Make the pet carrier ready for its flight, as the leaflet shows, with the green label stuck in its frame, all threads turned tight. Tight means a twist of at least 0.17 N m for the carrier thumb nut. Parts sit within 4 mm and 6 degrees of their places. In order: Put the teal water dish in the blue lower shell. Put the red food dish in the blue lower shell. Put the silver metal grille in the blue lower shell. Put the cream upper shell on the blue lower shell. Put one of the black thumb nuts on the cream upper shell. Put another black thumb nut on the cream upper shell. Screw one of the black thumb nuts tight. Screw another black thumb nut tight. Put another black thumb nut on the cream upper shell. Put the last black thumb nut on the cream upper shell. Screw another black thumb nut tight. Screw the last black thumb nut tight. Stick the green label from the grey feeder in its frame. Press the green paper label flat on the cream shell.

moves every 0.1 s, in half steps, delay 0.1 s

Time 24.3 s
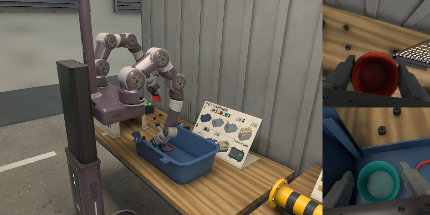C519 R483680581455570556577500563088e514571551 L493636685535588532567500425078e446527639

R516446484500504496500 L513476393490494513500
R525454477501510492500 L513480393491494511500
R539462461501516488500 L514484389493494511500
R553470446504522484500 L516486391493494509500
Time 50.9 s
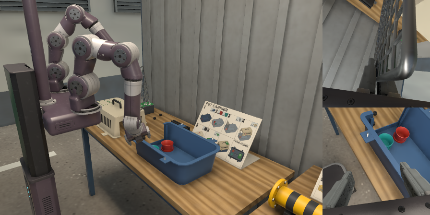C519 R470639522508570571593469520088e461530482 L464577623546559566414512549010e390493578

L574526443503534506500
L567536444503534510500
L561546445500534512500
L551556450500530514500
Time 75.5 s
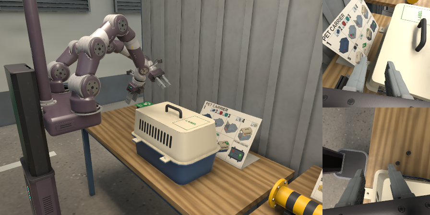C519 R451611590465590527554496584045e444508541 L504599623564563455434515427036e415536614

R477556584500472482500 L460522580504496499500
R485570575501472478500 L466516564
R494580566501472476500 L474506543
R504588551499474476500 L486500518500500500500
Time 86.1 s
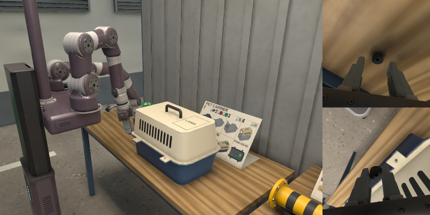C519 R455640547521598498509500600024e433517532 L465685632520598492536501593045e425569617

L500532500
L500532498
L502524498500500500471
L500514498
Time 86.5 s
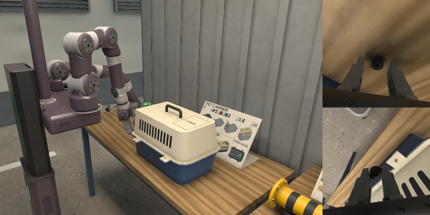C519 R455640547521598498509500600024e433517532 L466691632520598492536501593045e424576616

L500504500
hold
hold
R500500500
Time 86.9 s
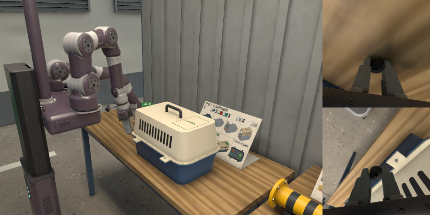C519 R455640547521598498509500600024e433518532 L466692632520598491536501593023e424577616

L498500500502500500490
hold
hold
R514482486498494500500 L498482498
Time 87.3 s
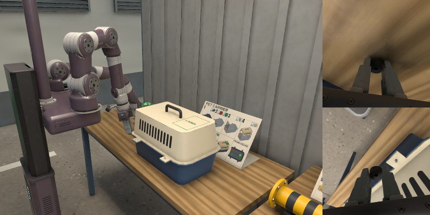C519 R455641547521598498509500600024e433518532 L466692632519598492536500593023e424577616

R532466470496486501500 L498462498
R554466452494476501500 L497444494498498498500
R570476438492470501500 L492434485495494493500
R573486433494468501500 L480424469491490491500
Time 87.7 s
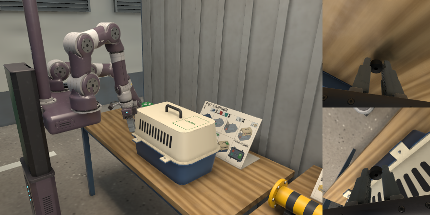C519 R464635540520598498495503600024e441511526 L466684631521597492534500594023e425565617

R573496433496466501500 L468420452489488489500
R568504436498466500500 L457424440488486486500
R566508440500466500500 L452432434488486486500
R566516440504466500500 L449438427487484488500
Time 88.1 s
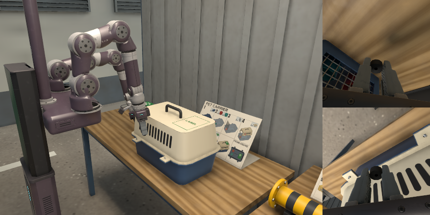C519 R480635525518598500471506595024e453512515 L459667621532594487525504597023e423545616

R570526438506466499500 L447442421489482491500
R566536440508468497500 L450446415491482495500
R557544445508470497500 L450452413492482499500
R541544461506480497500 L455458408496482503500
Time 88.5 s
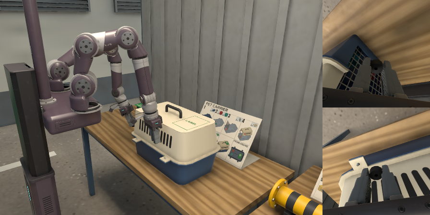C519 R495641512517598509448501585024e464521503 L449655604539591486512510599023e420533607

R523540477502490498500 L462462402499480506500
R507526491 L478472401501480510500
R500510498 L498480401504480515500
R498500500 L522488406506482517500
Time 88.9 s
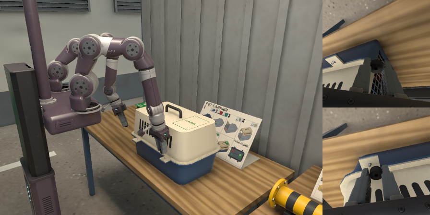C519 R499649507516598512442500581024e467527500 L443648583535593492496509599023e423524584

R498498500 L543494415508482515500
L549498432506486513500
L540500455505490509500
L536502470503492506500
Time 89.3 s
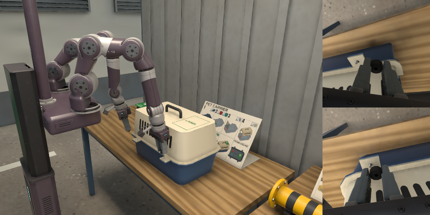C519 R500649507517598512442500582024e467527500 L452647566525597501484503599023e425524566

L534502472503494506500
L532506474
L529512477500498500500
L522508487
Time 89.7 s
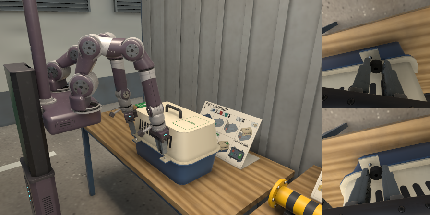C519 R500649508517598511442500582024e467527500 L459649560521598504480500598023e429527561

hold
hold
L498498502
hold
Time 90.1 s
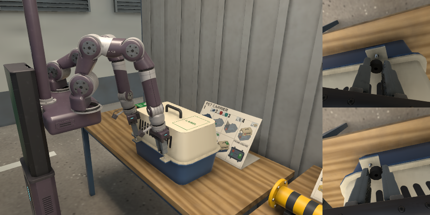C519 R500649507517598512442500582024e467527500 L462650559521598504480501598023e429527560

hold
hold
hold
L496498501
R496496501 L494498503
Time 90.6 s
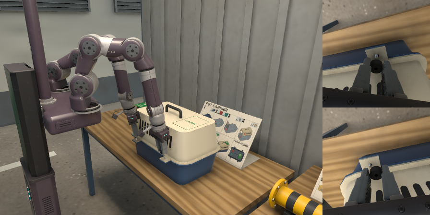C519 R500649507517598512442500582024e467527500 L462650559521598504480500598023e429527560

hold
hold
hold
R502498496e497504496
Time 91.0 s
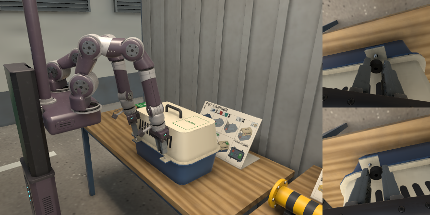C519 R499649508517598512442500582024e467527500 L461650559521598504480500598023e429527560

R509498491e503504492
R509498489e509502491
R509498491e511502493
Re507502495
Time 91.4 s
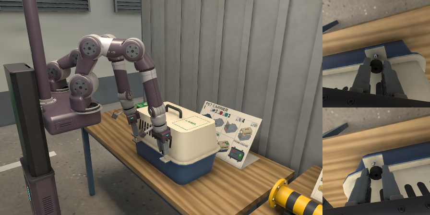C519 R502649505517598512442500582024e468528499 L461650559521598504480500598023e429527560

hold
hold
hold
hold
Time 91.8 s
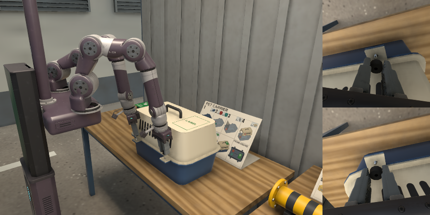C519 R502649505517598512442500582024e468528499 L461650559521598504480500598023e429527560

R498500500
R498502500 L496500498
R496504500 L497506496
R496508500 L496510498
R496514500 L496512500
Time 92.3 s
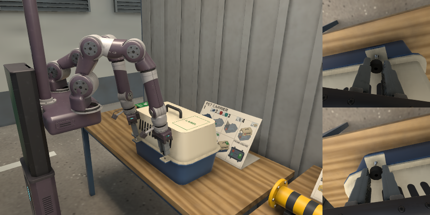C519 R502650505517598512442500581024e468529499 L461651559521598504480500598023e430529560

R498516500 L496514501
R498514500 L496514501
R498508502 L498508502
R496506501 L496506500
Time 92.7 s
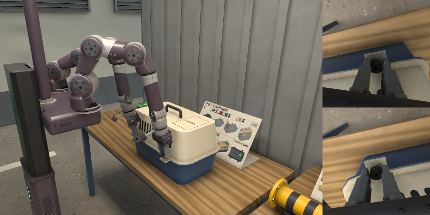C519 R502653505517598512442500581024e468532499 L461654559521598504480500598023e431531560

L496504500
R498498500 L496504500
L496502501
hold
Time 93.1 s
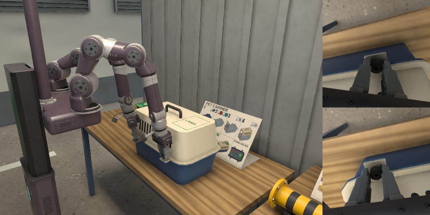C519 R502654505517598512442500581024e468533499 L461655559521598504480500598023e431532560

R498498500
hold
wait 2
R501500504
hold
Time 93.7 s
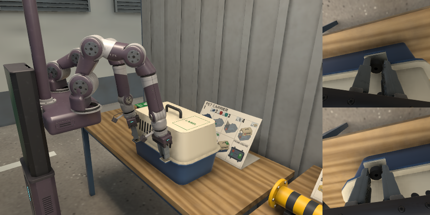C519 R502654505517598512442500582024e469533499 L461655559521598504480501598023e431532560

R499502506
hold
R498500504
hold
